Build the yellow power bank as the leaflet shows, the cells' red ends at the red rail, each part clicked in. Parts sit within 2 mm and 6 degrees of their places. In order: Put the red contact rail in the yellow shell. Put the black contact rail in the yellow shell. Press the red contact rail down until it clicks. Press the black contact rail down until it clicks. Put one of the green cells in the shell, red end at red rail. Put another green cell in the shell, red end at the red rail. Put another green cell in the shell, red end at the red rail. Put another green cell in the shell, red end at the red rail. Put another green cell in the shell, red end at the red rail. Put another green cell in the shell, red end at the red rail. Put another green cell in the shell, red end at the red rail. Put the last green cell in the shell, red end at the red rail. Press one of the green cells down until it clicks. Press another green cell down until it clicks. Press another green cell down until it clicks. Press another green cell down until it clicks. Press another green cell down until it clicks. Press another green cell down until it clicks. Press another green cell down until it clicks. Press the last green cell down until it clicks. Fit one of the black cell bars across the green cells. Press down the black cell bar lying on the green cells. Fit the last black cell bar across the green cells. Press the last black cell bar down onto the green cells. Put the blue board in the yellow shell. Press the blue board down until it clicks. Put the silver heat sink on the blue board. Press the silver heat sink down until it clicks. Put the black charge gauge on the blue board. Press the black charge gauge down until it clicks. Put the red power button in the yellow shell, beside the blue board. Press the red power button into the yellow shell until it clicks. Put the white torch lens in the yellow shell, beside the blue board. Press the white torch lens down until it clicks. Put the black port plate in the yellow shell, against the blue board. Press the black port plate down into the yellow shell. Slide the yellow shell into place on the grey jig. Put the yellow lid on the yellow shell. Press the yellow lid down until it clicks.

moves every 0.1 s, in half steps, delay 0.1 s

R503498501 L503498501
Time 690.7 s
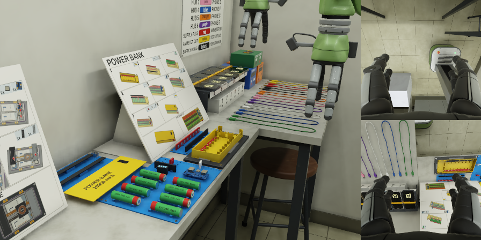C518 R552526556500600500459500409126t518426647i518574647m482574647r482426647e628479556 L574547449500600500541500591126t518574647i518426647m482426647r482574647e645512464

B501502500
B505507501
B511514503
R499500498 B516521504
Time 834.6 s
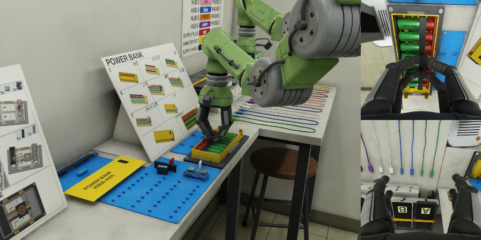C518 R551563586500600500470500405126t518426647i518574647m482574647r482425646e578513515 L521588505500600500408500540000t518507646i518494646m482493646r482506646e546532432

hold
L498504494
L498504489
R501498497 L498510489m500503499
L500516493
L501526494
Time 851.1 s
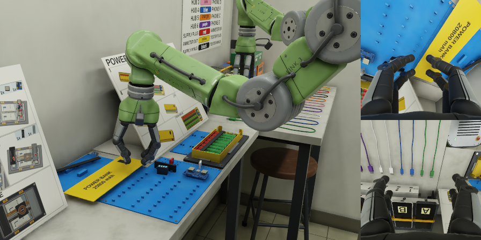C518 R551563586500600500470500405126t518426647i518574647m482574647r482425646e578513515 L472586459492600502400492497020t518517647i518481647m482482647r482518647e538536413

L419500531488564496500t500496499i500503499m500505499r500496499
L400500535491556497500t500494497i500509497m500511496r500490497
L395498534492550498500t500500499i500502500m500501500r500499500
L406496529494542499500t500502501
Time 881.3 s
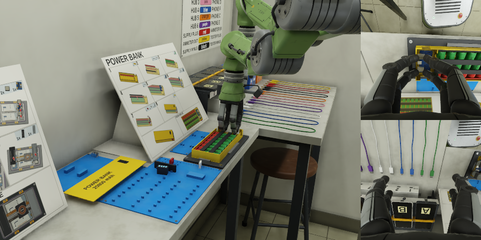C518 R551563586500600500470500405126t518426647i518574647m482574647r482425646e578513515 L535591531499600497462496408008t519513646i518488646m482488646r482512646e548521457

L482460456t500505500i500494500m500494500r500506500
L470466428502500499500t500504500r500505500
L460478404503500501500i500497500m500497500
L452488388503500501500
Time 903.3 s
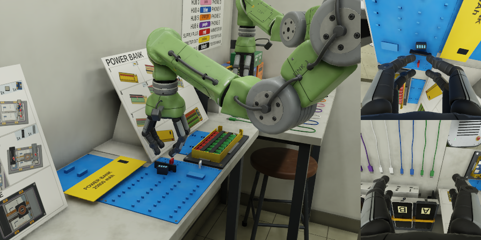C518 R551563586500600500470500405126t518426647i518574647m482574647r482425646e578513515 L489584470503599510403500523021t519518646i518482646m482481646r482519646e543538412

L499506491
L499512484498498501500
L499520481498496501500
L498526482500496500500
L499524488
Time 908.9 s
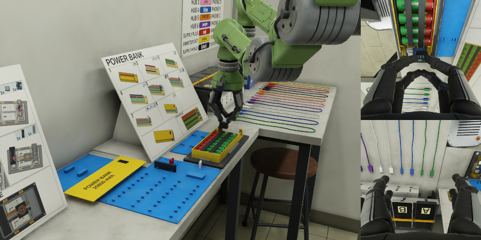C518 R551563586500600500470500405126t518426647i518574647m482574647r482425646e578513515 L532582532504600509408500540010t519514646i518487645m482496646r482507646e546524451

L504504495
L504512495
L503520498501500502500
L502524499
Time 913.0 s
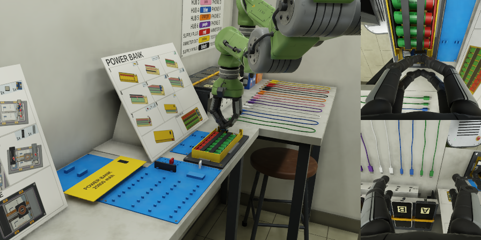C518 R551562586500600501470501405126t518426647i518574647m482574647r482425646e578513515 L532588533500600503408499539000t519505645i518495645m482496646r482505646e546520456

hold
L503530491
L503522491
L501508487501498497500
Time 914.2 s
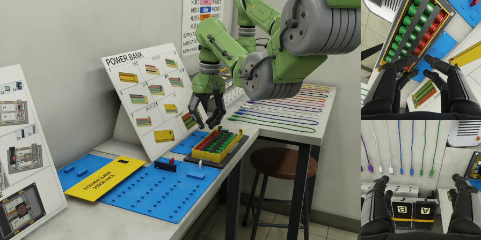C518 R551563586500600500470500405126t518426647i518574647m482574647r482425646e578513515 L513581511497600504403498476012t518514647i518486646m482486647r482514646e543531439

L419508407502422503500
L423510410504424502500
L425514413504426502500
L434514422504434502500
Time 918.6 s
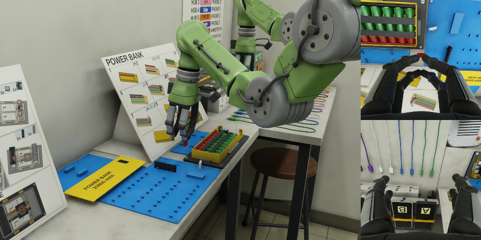C518 R551563586500600500470500405126t518426647i518574647m482574647r482425646e578513515 L499581488490599504462500408004t518510646i518489646m482495646r482506646e543538421

L592498585502502499500
L594502583
L591504583
L589506580
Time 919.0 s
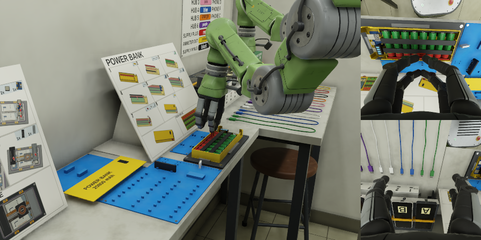C518 R551563586500600500470500405126t518426647i518574647m482574647r482425646e578513515 L519581507490599503461499408004t518510646i518489646m482495646r482506646e547536431

L585506577501502497500
L575504567
L560502556
L541502535
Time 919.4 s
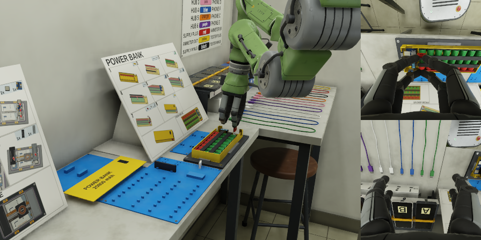C518 R551563586500600500470500405126t518426647i518574647m482574647r482425646e578513515 L536582523491600503461499408004t518510646i518489646m482495646r482506646e551531444

L522500519
hold
hold
L501500497
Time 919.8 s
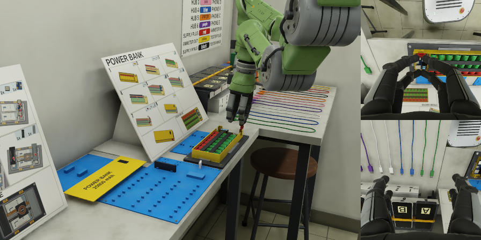C518 R551563586500600500470500405126t518426647i518574647m482574647r482425646e578513515 L540583527491600503460499408004t518510646i518489646m482495646r482506646e553528448

hold
hold
hold
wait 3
L501504497503500501500
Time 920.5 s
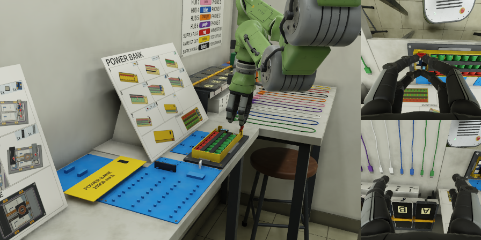C518 R551563586500600500470500405126t518426647i518574647m482574647r482425646e578513515 L540583527491600504460500408004t518510646i518489646m482495646r482506646e553529448

L502510499
L502512499
L502510499
L501506497
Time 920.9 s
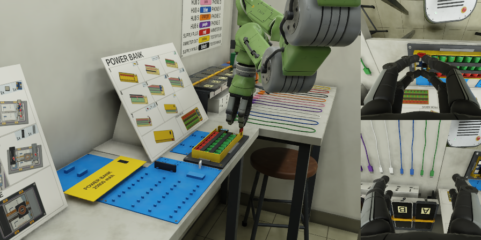C518 R551563586500600500470500405126t518426647i518574647m482574647r482425646e578513515 L540585527491599505460501408004t518510646i518489646m482495646r482506646e553529447

hold
hold
L501502497t500491496i500514494m500515493r500485493
L501506497t500484492i500523487m500524485r500476486
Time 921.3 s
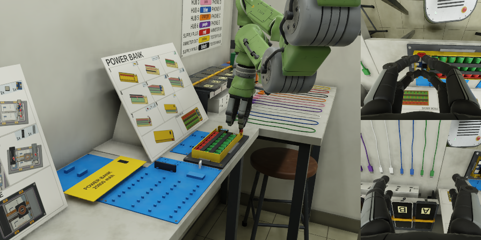C518 R551563586500600500470500405126t518426647i518574647m482574647r482425646e578513515 L540586527491599505460501408004t518510646i518489646m482495646r482506646e553529447

L501508497t500480489i500528483m500529481r500471481
L502508499r500472482
Lt500485493i500521489m500520488r500479488
Lt500496498i500508497m500504497r500495497
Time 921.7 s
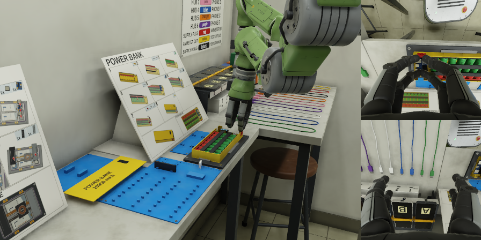C518 R551563586500600500470500405126t518426647i518574647m482574647r482425646e578513515 L540588527491600504460501408004t518510646i518489646m482495645r482505645e553529447

Lt500503501i500498501m500493501r500507501
Lt500504501i500497501m500492501r500508501
Lt500504501i500496501
hold
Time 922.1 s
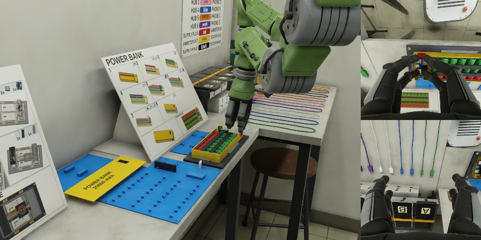C518 R551563586500600500470500405126t518426647i518574647m482574647r482425646e578513515 L540587527491599505460501408009t518513646i518488646m482489646r482511646e553529447

L501496497t500501500i500499500
L502492496t500497500i500503500m500503500r500498500
Lt500495500i500505500m500505500r500496500
L501496497t500495500i500505500m500505500r500496500
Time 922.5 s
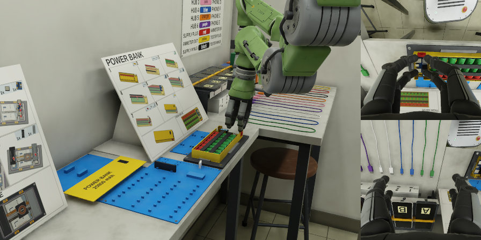C518 R551563586500600500470500405126t518426647i518574647m482574647r482425646e578513515 L540587527491599505460501408009t518512647i518488647m482488647r482512646e553529447

Lt500495500i500505500m500505500r500495500
Lt500495500i500505500m500505500r500495500
Lt500496500i500505500r500495500
Lt500497499i500505498m500505498r500495498
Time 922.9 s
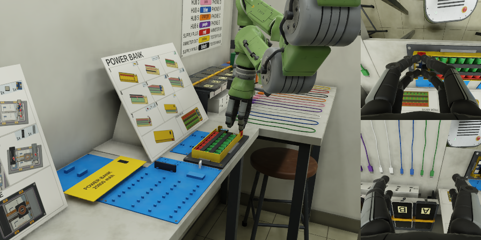C518 R551563586500600500470500405126t518426647i518574647m482574647r482425646e578513515 L540587527491599505460501408000t518506647i518493647m482493647r482508647e553529447

L501502497t500495498i500508497m500508497r500493497
L501506497501500502500m500507497
L501512497i500507497r500494498
L502516496t500492496i500511495m500511495r500489495
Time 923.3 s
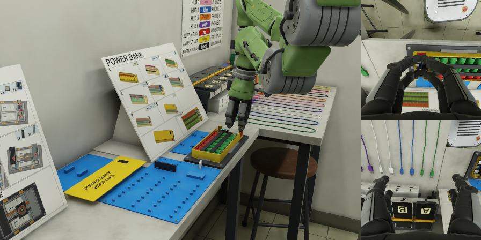C518 R551563586500600500470500405126t518426647i518574647m482574647r482425646e578513515 L540587527491599505460501408000t518506647i518494647m482494647r482507647e553530447

L501526494t500484491i500523487m500523487r500478488
L499534496t500477487i500532479m500532479r500468480
L501534494t500477487r500469480
L500534493
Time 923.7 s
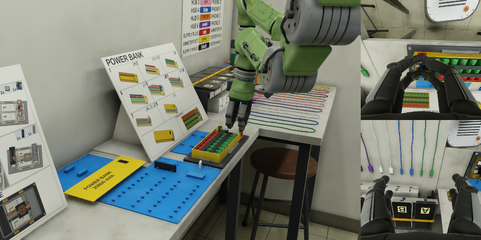C518 R551562586500600501470501405126t518426647i518574647m482574647r482425646e578513515 L540588527491599506460502408000t519505645i518495646m482496646r482505646e553529448

Lt500478488
L500534493
hold
L500528493
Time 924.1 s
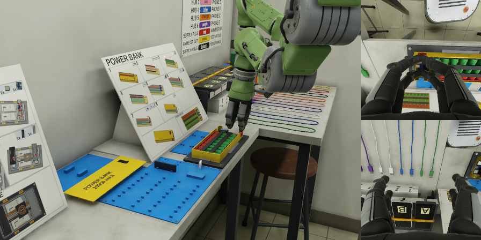C518 R551562586500600501470500405126t518426647i518574647m482574647r482425646e578513515 L540588527492600505460502408000t519505645i518495646m482496646r482505646e553529448

L500520493
L498500489
L493476483499498503500i500530481r500470481
L479454466499496503500t500486492i500522487m500522486r500478487
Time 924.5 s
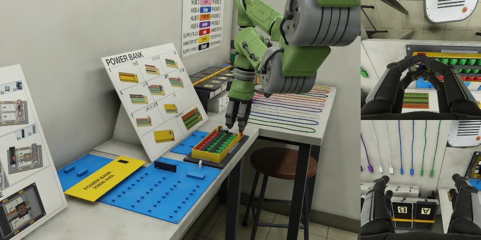C518 R551563587500600500470500405126t518426647i518574647m482574647r482425646e578513515 L539587527491600504460500408000t519505646i518495646m482496646r482505646e553529447

L463446443501494502500t500499498i500505496m500504496r500496496
L447460415501490502500t500509500i500492500m500491500r500508500
L431476397498488501500t500509501i500490501m500490501r500509501
L424494390498486501500
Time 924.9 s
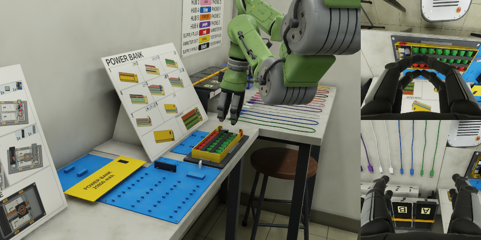C518 R551563586500600500470500405126t518426647i518574647m482574647r482425646e578513515 L530578513490599505466501406002t519510646i518492645m482492645r482509645e551533438

L421508389498486501500
L422520391498486501500
L427528395497488499500
L435530406498488501500
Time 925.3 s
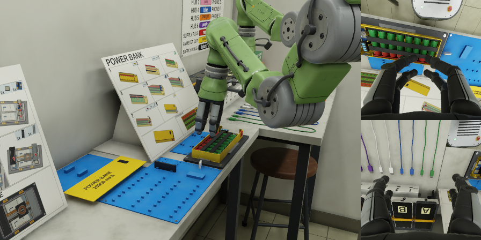C518 R551563586500600500470500405126t518426647i518574647m482574647r482425646e578513515 L513580490490599504475502403013t519514647i518485647m482485647r482514647e549539421

L446528421498490501500
L464520445
L480512468498496501500
L493504486
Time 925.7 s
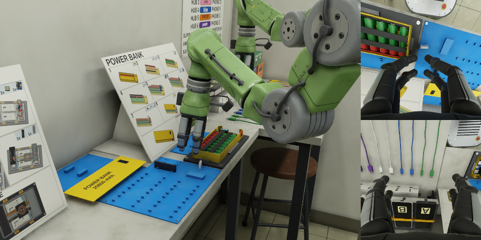C518 R551563586500600500470500405126t518426647i518574647m482574647r482425646e578513515 L503585476490599503480501402013t519515647i518485647m482485647r482514647e550542411

hold
L501500497
hold
hold
hold
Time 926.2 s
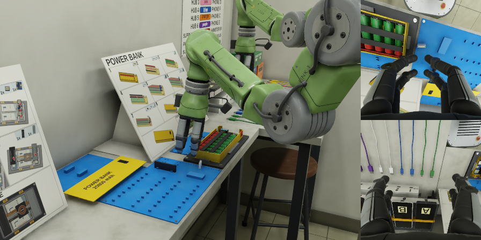C518 R551563586500600500470500405126t518426647i518574647m482574647r482425646e578513515 L503586475490599503481501402013t519515647i518485647m482485647r482514647e550542411

L508504497
L517510496498500501500
L520520494
L517524493
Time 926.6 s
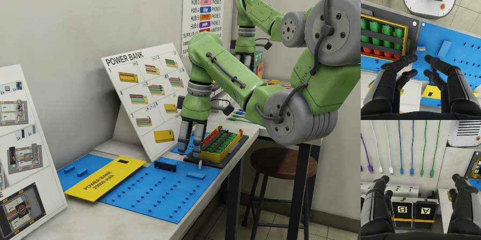C518 R551563586500600500470500405126t518426647i518574647m482574647r482425646e578513515 L505588475489599502481500402013t519515647i518485647m482485647r482514647e551542410

L511522495
L503514498
hold
hold
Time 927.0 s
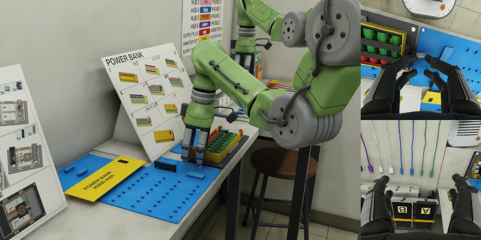C518 R551563586500600500470500405126t518426647i518574647m482574647r482425646e578513515 L506592474489599502481500402014t519515647i518485647m482485647r482514647e552543408

L501500497500498500500m500503500r500497500
Lt500499500m500505500r500495500
Lm500506500r500495500
Lm500506500r500494500
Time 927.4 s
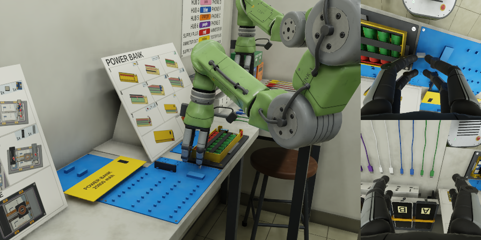C518 R551563586500600500470500405126t518426647i518574647m482574647r482425646e578513515 L506592474490599502482500402013t519514647i518485647m482488647r482511647e552543408

Lm500506500r500494500
Lt500498499i500501499m500502499r500499499
Lt500495498i500507498m500505497r500495497
Lt500493498i500509497m500508496r500493496
Lm500507497
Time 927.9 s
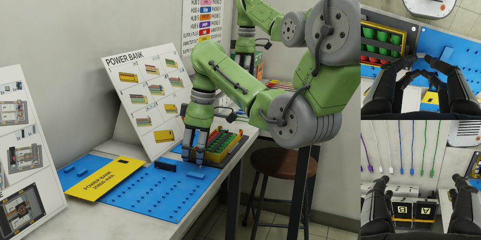C518 R551563586500600500470500405126t518426647i518574647m482574647r482425646e578513515 L506592474490599502482500402012t519514647i518485646m482493647r482507647e552543408

Lt500495498i500507497m500508496r500492496
Li500508497m500509496r500491496
Lt500495497i500509496m500510495r500490495
Lt500494498i500510496m500511495r500489495
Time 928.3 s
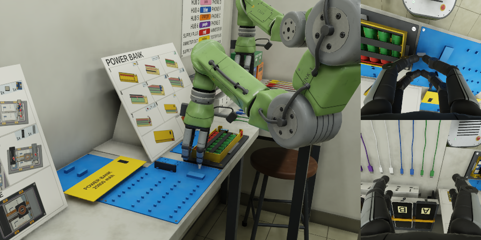C518 R551563586500600500470500405126t518426647i518574647m482574647r482425646e578513515 L506592474490599502482500402005t519510645i518489645m482495645r482506645e552543408

hold
L502496496
L502488499
L503472505
L505458514501502502500
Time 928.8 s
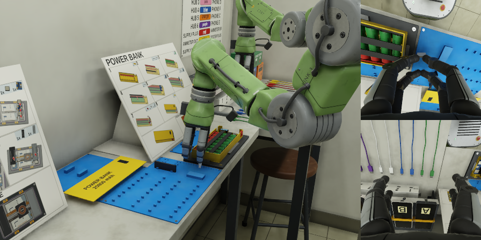C518 R551563586500600500470500405126t518426647i518574647m482574647r482425646e578513515 L506590475490599501482500402005t519510646i518489645m482495645r482506645e552543408

L511456536500506500500
L517460564500508500500
L525474592500510500500
L529486613500512500500
